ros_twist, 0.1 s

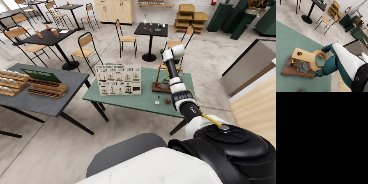R 582 -513 283, 0 -1 -100, 74 -67 1, 83, tips 15 -2 125, 23 98 127, 7 96 126, -10 43 56, -22 41 51. Base. Camera 65 -31 781, 57 -21 -79, -34 -94 0

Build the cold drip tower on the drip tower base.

twist: {linear: {x: 0.001, y: 0.000, z: -0.082}, angular: {x: -0.04, y: 0.02, z: 0.00}}
gripper: {position: 0.069}
thumb: {thumb_x: 0.000, thumb_y: 0.000, thumb_z: 0.000}
index: {index_x: 0.000, index_y: 0.000, index_z: 0.000}
middle: {middle_x: 0.000, middle_y: 0.000, middle_z: 0.000}
ring: {ring_x: 0.000, ring_y: 0.000, ring_z: 0.000}
little: {little_x: 0.000, little_y: 0.000, little_z: 0.000}
cmd_vel: {linear: {x: 0.000, y: 0.000}, angular: {z: 0.00}}
